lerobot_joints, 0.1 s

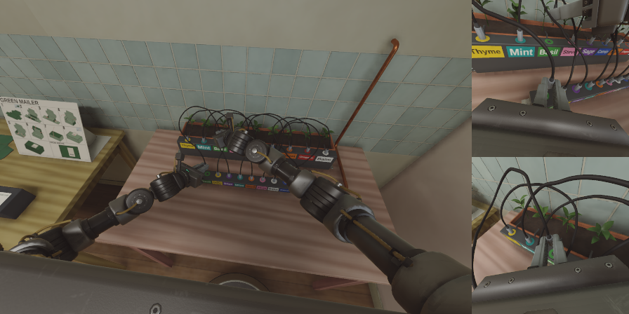R joints 49 -6 -61 60 -8 -36 42, 702 152 170, 71 49 -50, 60 -80 6, 11. L joints 13 39 -44 108 -2 -33 45, 559 199 106, 80 -37 -47, -41 -91 3, 11. Torso joints 864. Base. Camera 126 11 734, 62 8 -78, 12 -99 0
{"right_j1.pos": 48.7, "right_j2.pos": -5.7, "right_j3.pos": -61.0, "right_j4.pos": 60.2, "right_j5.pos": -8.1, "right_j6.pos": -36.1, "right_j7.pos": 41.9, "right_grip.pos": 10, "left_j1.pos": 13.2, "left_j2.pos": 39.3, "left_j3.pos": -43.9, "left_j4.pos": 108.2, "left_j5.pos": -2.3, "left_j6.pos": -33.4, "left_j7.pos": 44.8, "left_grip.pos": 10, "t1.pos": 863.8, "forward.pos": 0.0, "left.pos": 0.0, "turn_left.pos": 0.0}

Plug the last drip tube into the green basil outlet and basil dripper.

{"right_j1.pos": 47.6, "right_j2.pos": -5.1, "right_j3.pos": -59.3, "right_j4.pos": 57.9, "right_j5.pos": -9.9, "right_j6.pos": -29.1, "right_j7.pos": 42.3, "right_grip.pos": 0, "left_j1.pos": 14.7, "left_j2.pos": 40.9, "left_j3.pos": -44.7, "left_j4.pos": 104.5, "left_j5.pos": -6.5, "left_j6.pos": -26.1, "left_j7.pos": 44.5, "left_grip.pos": 0, "t1.pos": 863.8, "forward.pos": 0.0, "left.pos": 0.0, "turn_left.pos": 0.0}
